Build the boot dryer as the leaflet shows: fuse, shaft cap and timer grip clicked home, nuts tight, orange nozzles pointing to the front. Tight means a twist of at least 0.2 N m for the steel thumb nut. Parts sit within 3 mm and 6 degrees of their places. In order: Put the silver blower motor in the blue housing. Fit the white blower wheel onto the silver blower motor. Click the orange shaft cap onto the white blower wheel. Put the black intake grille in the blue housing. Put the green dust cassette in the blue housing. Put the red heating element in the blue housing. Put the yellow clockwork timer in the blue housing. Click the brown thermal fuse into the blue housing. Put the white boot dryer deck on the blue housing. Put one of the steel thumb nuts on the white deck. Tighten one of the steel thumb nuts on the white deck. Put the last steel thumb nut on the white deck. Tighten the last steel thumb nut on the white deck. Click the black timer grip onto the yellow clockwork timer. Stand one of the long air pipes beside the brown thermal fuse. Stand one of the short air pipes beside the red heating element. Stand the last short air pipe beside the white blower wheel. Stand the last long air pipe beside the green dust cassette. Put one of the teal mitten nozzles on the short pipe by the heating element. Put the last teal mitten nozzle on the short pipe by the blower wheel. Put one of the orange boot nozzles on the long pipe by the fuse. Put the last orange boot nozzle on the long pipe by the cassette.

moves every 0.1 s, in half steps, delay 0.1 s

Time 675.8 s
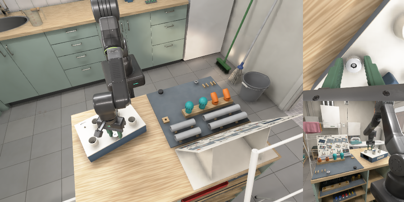C548 R453684365500600500401500514035e456569439

hold
R499500502500500500477
hold
hold
hold
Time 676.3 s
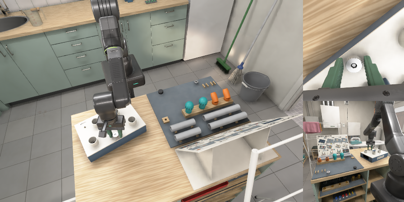C548 R453684365500600500400500503035e456569439

hold
hold
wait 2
R501498502500546500500
R501498502500592500500
R501498502501612498500
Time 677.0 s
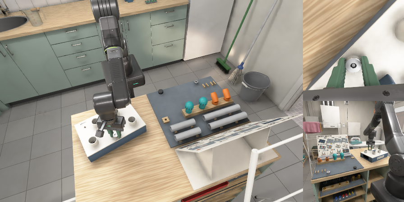C548 R453684365500600500403500526026e456569439

R501498502501612498500
R501498502500612500500
R501498502500612500500
R501498502500612500500
R501498502500612500500
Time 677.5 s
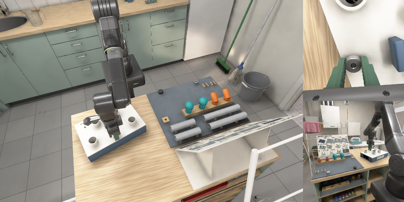C548 R453684365500600500474500597026e456569439

R501498502498612499500
R501498502498612499500
R501498502501612498500
R501498504501612498500
R501498504500612500500
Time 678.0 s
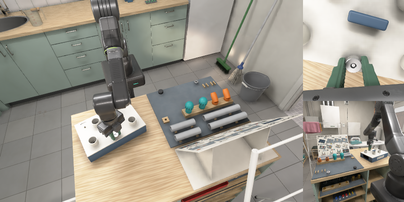C548 R453684365500600500570500571026e456569439

R501498504500612500500
R501498504500612500500
R501498504500612500500
R501498504500612500500
R501498504500612500500
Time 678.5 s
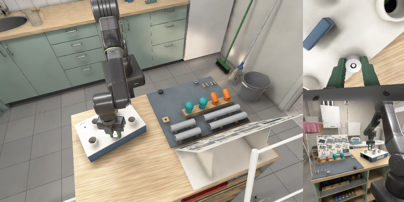C548 R453684365500600500597500476026e456569439

R501498504500612500500
R501498504498612499500
R501498502498614499500
R503498503501614498500
R503498503501612498500
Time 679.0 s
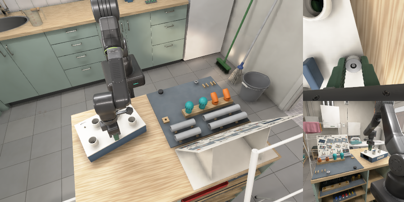C548 R453684365499600500527500404026e456569439

R501498502498612499500
R501498502498612499500
R501498502501612498500
R501498502499612498500
R501498502500604500510
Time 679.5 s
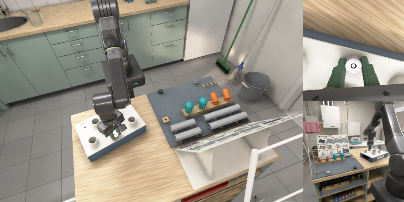C548 R453685365500600500431500428025e456569439

R501498502500566500500
hold
hold
R501498502500500500500
hold
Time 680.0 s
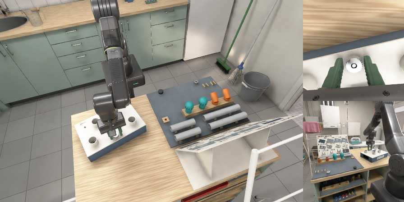C548 R453684365500600500408500460035e456569439

hold
R499498502500454500500
R499498502500408500500
R499498502500388500500
R499500502500388500500
R499500502500388500500
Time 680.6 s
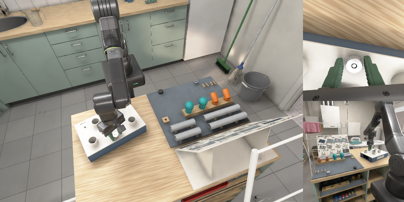C548 R453684365500600500442500419035e456569439

R499498502500388500500
R499498502498388499500
R499498502498388499500
R501498502500388500500
R501498502501388502500
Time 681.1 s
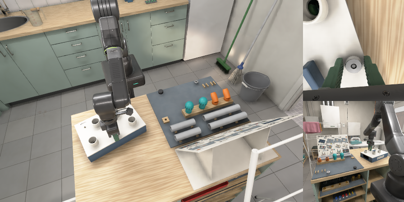C548 R453684365500600500541499409035e456569439

R499500502499388502500
R499498502500388500500
R499498502500388500500
R499498502500388500500
R499498502500388500500
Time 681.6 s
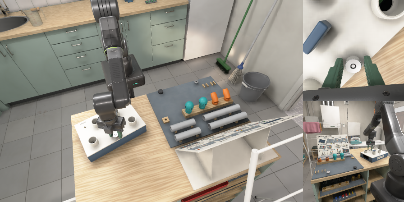C548 R453684365500600500599500489035e456569439

R501498502500388500500
R501498502499388502500
R499500502499388502500
R499498502500388500500
R499498502500388500500
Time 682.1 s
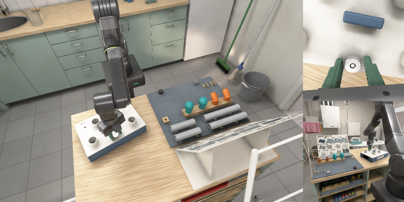C548 R453684365500600500559500581035e456569439

R499498502500388500500
R501500502500388500500
R499498502500388500500
R499498502500388500500
R499498502498388499500
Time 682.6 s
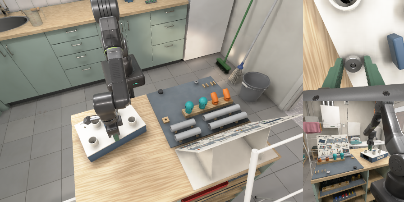C548 R453685365500600501460500592035e456570439

R501500502498388499500
R501498502499388502500
R499498502499396502500
R500498500500434500500
hold
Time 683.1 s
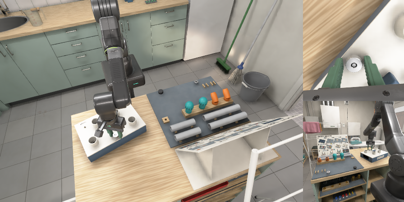C548 R453684365500600500401500514035e456569439

hold
R499498502500500500477
hold
hold
hold
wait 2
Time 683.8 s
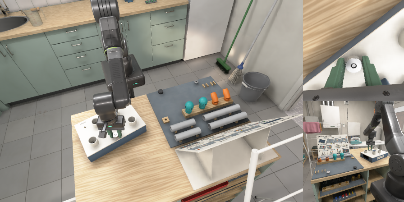C548 R453684365500600500400500503026e456570439

hold
hold
R501500502498546499500
R501500502498592499500
R501500502500612500500
R501500502501612498500
